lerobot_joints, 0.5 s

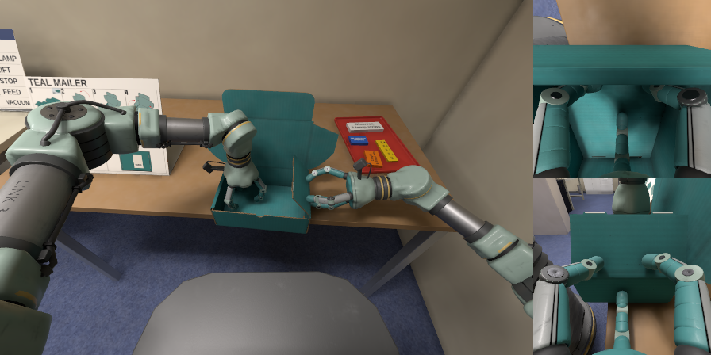R joints 34 52 -43 102 -69 60 -149, 464 -128 887, 11 96 -25, 85 -22 -48, 61, tips 0 -35 147, 34 18 147, -35 20 147. L joints 91 19 -105 91 -116 89 69, 508 62 818, 0 0 -100, 92 39 0, 60, tips 0 38 147, 33 -19 146, -33 -19 147. Torso joints 305. Base. Head -1 47. Camera 102 -3 1340, 68 -1 -73, -1 -100 0
{"right_j1.pos": 34.3, "right_j2.pos": 51.9, "right_j3.pos": -42.9, "right_j4.pos": 101.8, "right_j5.pos": -69.3, "right_j6.pos": 60.4, "right_j7.pos": -148.5, "right_grip.pos": 43, "right_thumb_x.pos": 0.0, "right_thumb_y.pos": -35.5, "right_thumb_z.pos": 146.7, "right_index_x.pos": 34.0, "right_index_y.pos": 18.1, "right_index_z.pos": 146.6, "right_middle_x.pos": -35.4, "right_middle_y.pos": 20.4, "right_middle_z.pos": 147.4, "left_j1.pos": 90.7, "left_j2.pos": 19.4, "left_j3.pos": -105.1, "left_j4.pos": 91.4, "left_j5.pos": -115.9, "left_j6.pos": 89.1, "left_j7.pos": 68.8, "left_grip.pos": 42, "left_thumb_x.pos": 0.0, "left_thumb_y.pos": 38.0, "left_thumb_z.pos": 146.7, "left_index_x.pos": 33.1, "left_index_y.pos": -18.9, "left_index_z.pos": 146.4, "left_middle_x.pos": -32.7, "left_middle_y.pos": -18.9, "left_middle_z.pos": 146.6, "t1.pos": 305.1, "forward.pos": 0.0, "left.pos": 0.0, "turn_left.pos": 0.0, "pan.pos": -0.5, "tilt.pos": 47.0}

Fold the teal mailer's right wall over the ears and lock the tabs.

{"right_j1.pos": 44.3, "right_j2.pos": 52.8, "right_j3.pos": -52.8, "right_j4.pos": 106.1, "right_j5.pos": -84.9, "right_j6.pos": 60.0, "right_j7.pos": -131.5, "right_grip.pos": 26, "right_thumb_x.pos": 0.0, "right_thumb_y.pos": -25.3, "right_thumb_z.pos": 143.7, "right_index_x.pos": 20.4, "right_index_y.pos": 12.1, "right_index_z.pos": 143.1, "right_middle_x.pos": -21.0, "right_middle_y.pos": 12.6, "right_middle_z.pos": 143.0, "left_j1.pos": 89.8, "left_j2.pos": 19.1, "left_j3.pos": -105.7, "left_j4.pos": 91.0, "left_j5.pos": -116.7, "left_j6.pos": 88.6, "left_j7.pos": 69.7, "left_grip.pos": 44, "left_thumb_x.pos": 0.0, "left_thumb_y.pos": 38.6, "left_thumb_z.pos": 146.8, "left_index_x.pos": 31.8, "left_index_y.pos": -23.0, "left_index_z.pos": 147.4, "left_middle_x.pos": -37.7, "left_middle_y.pos": -18.0, "left_middle_z.pos": 148.6, "t1.pos": 304.7, "forward.pos": 0.1, "left.pos": -0.1, "turn_left.pos": 0.0, "pan.pos": -0.5, "tilt.pos": 47.0}
